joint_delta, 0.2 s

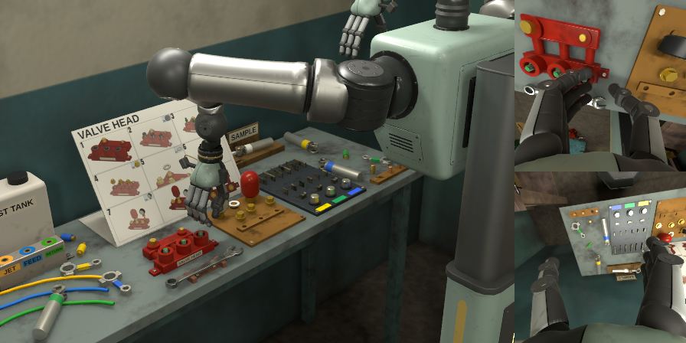R joints 151 35 -133 110 -74 44 62, 475 -240 397, 0 0 -100, 0 100 0, 126, tips 0 -75 145, 23 74 147, 0 74 147, -23 74 147. L joints 102 47 -123 107 -70 -2 -114, 484 308 76, -1 11 -99, 14 -98 -11, 24, tips 0 22 145, 23 -20 146, 0 -20 147, -23 -20 146. Torso joints 784. Base. Camera -693 1105 873, 70 -57 -43, -64 -77 -3

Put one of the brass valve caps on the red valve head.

R499501500502501499501500i500500500r500500500 L460446552455478530755502t500501500i500499500m500499500r500499500 B500500500
